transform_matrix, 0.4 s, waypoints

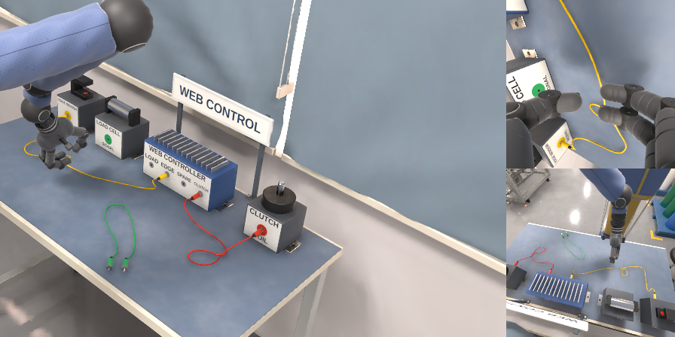R 709 12 900, 52 21 -83, -86 11 -51, 20, tips 0 -22 158, 15 20 160, -15 20 160. Camera -152 -1418 1925, 66 54 -52, 69 -71 13
matrix: 0.013 -0.856 0.517 0.709 -0.971 0.112 0.210 0.012 -0.238 -0.505 -0.830 0.900; gripper: 0.020; thumb: 0.000 -0.022 0.158; index: 0.015 0.020 0.160; middle: -0.015 0.020 0.160

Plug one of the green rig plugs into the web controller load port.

matrix: 0.468 -0.713 0.522 0.681 -0.867 -0.485 0.115 -0.105 0.171 -0.506 -0.845 0.896
